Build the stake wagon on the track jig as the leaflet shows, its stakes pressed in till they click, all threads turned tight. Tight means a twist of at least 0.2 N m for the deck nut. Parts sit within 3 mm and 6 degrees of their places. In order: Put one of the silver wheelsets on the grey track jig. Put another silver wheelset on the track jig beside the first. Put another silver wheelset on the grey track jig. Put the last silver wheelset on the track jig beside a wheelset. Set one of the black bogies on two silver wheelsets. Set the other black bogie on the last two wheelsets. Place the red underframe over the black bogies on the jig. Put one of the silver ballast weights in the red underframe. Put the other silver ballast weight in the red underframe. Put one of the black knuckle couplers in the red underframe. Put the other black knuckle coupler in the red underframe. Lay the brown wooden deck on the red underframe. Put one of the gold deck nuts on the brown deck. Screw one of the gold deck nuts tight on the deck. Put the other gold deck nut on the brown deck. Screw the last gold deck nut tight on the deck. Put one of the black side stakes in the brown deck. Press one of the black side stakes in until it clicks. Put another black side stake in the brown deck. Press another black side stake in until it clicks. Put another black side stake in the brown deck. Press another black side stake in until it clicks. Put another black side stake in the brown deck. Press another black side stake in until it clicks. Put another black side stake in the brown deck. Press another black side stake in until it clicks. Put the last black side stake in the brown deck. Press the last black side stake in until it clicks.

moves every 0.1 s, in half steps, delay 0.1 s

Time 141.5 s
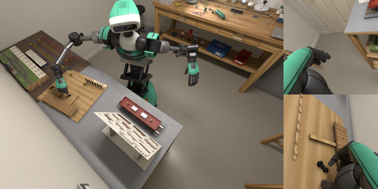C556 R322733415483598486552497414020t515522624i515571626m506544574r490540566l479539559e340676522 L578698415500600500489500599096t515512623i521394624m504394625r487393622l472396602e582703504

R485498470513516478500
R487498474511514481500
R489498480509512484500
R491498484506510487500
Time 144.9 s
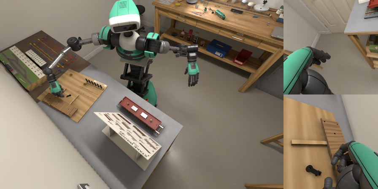C556 R319732408501600498539498408016t517524607i518567608m506544574r490540566l479539559e341677505 L578698415500600500489500599096t515512623i521394624m504394625r487393622l472396602e582703504

Rt500501500i500499500
Rt500501499i500498499
Rt501501500i500501500
Rt500501500
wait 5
R502500501
R500504500
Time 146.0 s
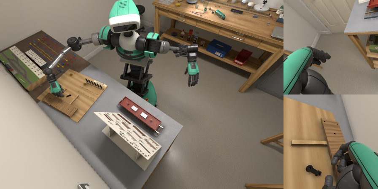C556 R319732408501600498539498408013t517527606i518567608m506544574r490540566l479539559e341677505 L578698415500600500489500599096t515512623i521394624m504394625r487393622l472396602e582703504

R499508502
R500510500
R500510500
R500510500
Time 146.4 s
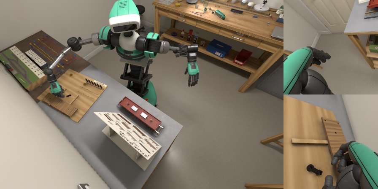C556 R319734408501600498539498408013t517527606i518567608m506544574r490540566l479539559e341678505 L578698415500600500489500599096t515512623i521394624m504394625r487393622l472396602e582703504

R500510500
R502510501
R500510500
R499508502
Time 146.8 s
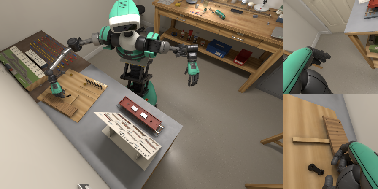C556 R319736408501600499539498408013t517527606i518567608m506544574r490540566l479539559e341678505 L578698415500600500489500599096t515512623i521394624m504394625r487393622l472396602e582703504

R500506500
R500504500
hold
hold
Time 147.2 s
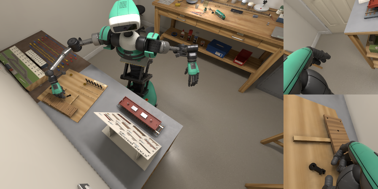C556 R319737408501600498539498408013t517527606i518567608m506544574r490540566l479539559e341679505 L578698415500600500489500599096t515512623i521394624m504394625r487393622l472396602e582703504

hold
R502508501
R502516501502498501500
R502528501
R502532501
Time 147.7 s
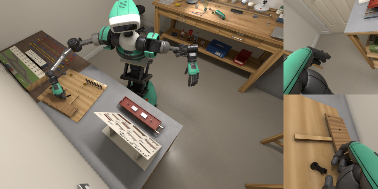C556 R319739408501600499540499408013t517527606i518567608m506544574r490540566l479539559e341680505 L578698415500600500489500599096t515512623i521394624m504394625r487393622l472396602e582703504

R502526501
R502516501
hold
hold
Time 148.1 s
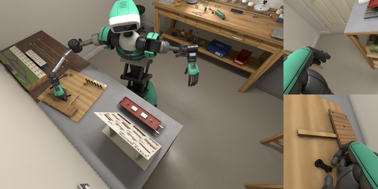C556 R319744408501600499540499408013t517527606i518567608m506544574r490540566l479539559e342681504 L578698415500600500489500599096t515512623i521394624m504394625r487393622l472396602e582703504

hold
Rt500505500i500495500
hold
Ri500495500
Ri500495500
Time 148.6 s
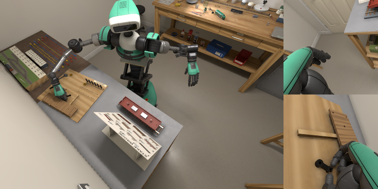C556 R320744408501600499540499408007t517531606i518563608m506544574r490540566l479539559e342681504 L578698415500600500489500599096t515512623i521394624m504394625r487393622l472396602e582703504

Rt500501500i500495500
Rt500502500i500495500
Rt500503500i500495500
Rt501504500i501495500
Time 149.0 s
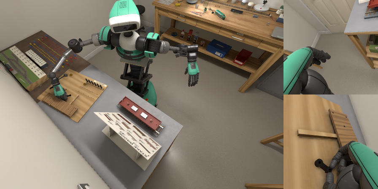C556 R320744408501600499540499408003t517533606i518558608m506544574r490540566l479539559e342681504 L578698415500600500489500599096t515512623i521394624m504394625r487393622l472396602e582703504

Rt501500500i500499500
Rt501501498i501498498m500500499r500500499
Rt500503497i500497497m500500497r500500497l500500497
Rl501500497
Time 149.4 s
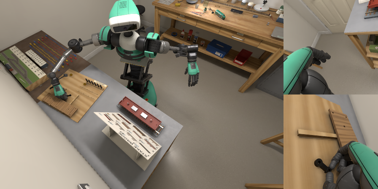C556 R319744408501600499540499408000t518534606i519555608m506544573r490540565l479539559e342681504 L578699415500600500489500599096t515512623i521394624m504394625r487393622l472396602e582703504

Rt500504499i501496499m500500497r500500497
Rt500503499m500500497r500500497l501501498
Rm500500497l500500498
Rm500500497r500500497l500500498
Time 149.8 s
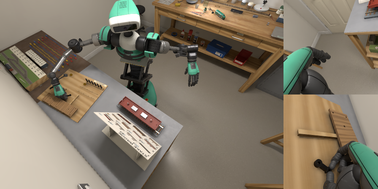C556 R319744408501600499540499408000t517535606i519555608m506544569r490540561l479540556e342681504 L578698415500600500489500599096t515512623i521394624m504394625r487393622l472396602e582703504

hold
Rm500500497r500501498l500501498
R500498500
R500496500
R500492500m500501499r499501499l500501499
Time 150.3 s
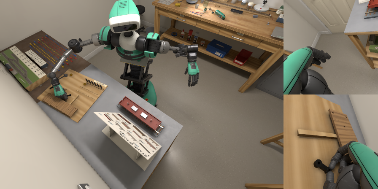C556 R319744408501600499540499408000t517535606i519555608m506544565r490541559l479540553e342681504 L578698415500600500489500599096t515512623i521394624m504394625r487393622l472396602e582703504

R500488500
R501476498
R506460499500496500500
R521436498500484500500
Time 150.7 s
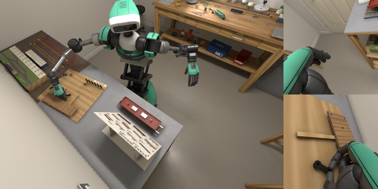C556 R320741408501600499540499408000t517535606i519555608m506545564r490542558l478541552e342681504 L578698415500600500489500599096t515512623i521394624m504394625r487393622l472396602e582703504

R541420497500470500500e499472494
R568416494500452500500e503470482
R589424492500436500500
R603438489502426501500
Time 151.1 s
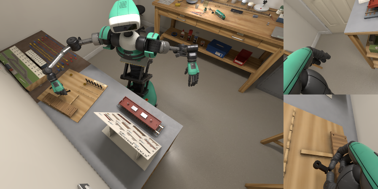C556 R329726408500600499561499421000t517535606i519555608m506545564r490542558l478541552e341676504 L578698415500600500489500599096t515512623i521394624m504394625r487393622l472396602e582703504

R606454491503424500500
R607466490503424500500
R605474490501424498500e524490438
R605480490501424498500e529488435
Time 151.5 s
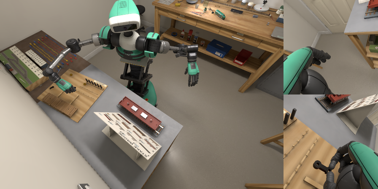C556 R350717406500600499592500461000t517535606i519555608m506545564r490542558l478541552e344674495 L578699415500600500489500599096t515512623i521394624m504394625r487393622l472396602e582703504

R603484492501426498500
R591490493502436501500
R571496493500450500500
R544498497500468500500
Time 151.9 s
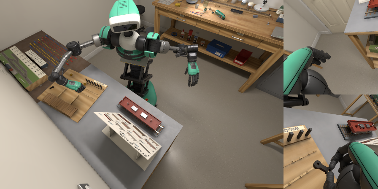C556 R369714405499600499600501508000t517535606i519555608m506545564r490542558l478541552e350672483 L578699415500600500489500599096t515512623i521394624m504394625r487393622l472396602e582703505

R526498498501482498500
R510498500
hold
R500500500500500500500
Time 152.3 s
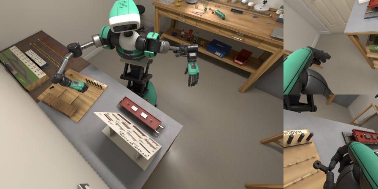C556 R374714404500600499598500519000t517535606i519555608m506545564r490542558l478541552e353672478 L578698415500600500489500599096t515512623i521394624m504394625r487393622l472396602e582703505

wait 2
B501502504
Rt501503499i500496497r500501499 B503511516
B505523534
B508534551
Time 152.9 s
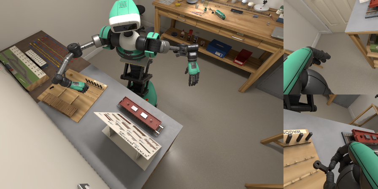C556 R376714402501600499598500521000t517535606i519555608m506545564r490542558l478541552e354672476 L580698416501600499487501599096t515512623i521394624m504394625r487393622l472396602e583703505

B509542563
B510547570
B509547571
B509543566
